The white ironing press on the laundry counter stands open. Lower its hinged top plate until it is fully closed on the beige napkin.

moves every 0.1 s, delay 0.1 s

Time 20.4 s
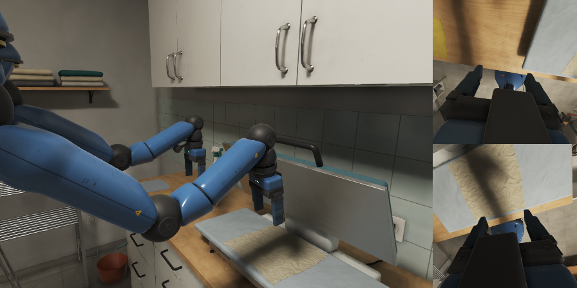C511 R538586425516598511540504408081e470565379 L479591515500600500555500417094e415557473

R495472501510513492500
R495472501510513493496
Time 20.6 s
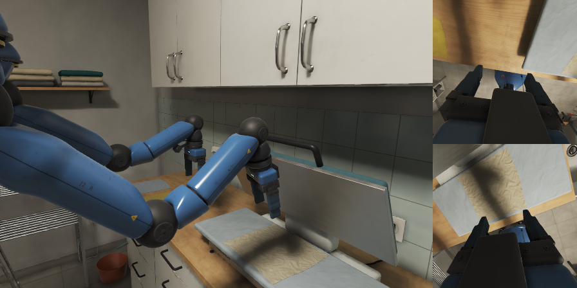C511 R537580425524596516531508405077e468568378 L479591515500600500555500417094e415557473

R496471502510514494500
R496470502511514494495
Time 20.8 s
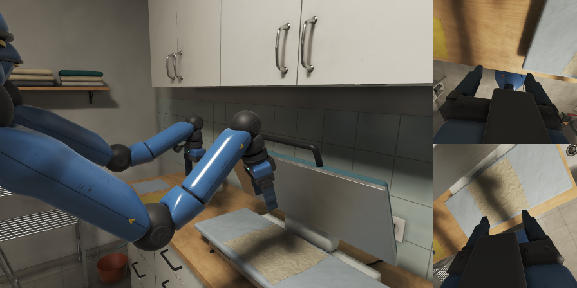C511 R536574425531593521522514403073e466569378 L479591515500600500555500417094e415557473

R496470502511513495500
R496471503511513496496
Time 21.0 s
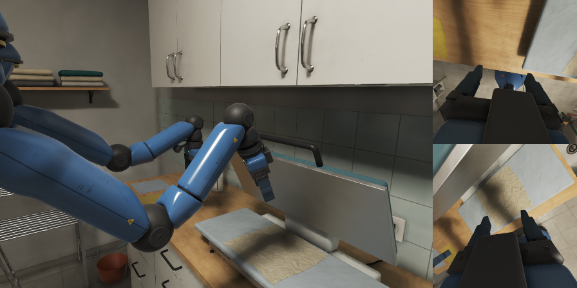C511 R535567426537589525512522403068e466570378 L479591515500600500555500417094e415557473

R497470505512513496500
R498470505512513497500
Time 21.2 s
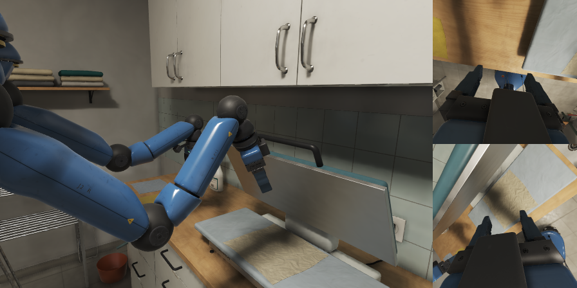C511 R534561427543586528503530405064e465570379 L479591515500600500555500417094e416557473

R499470505512514498500
R499471506513514499500
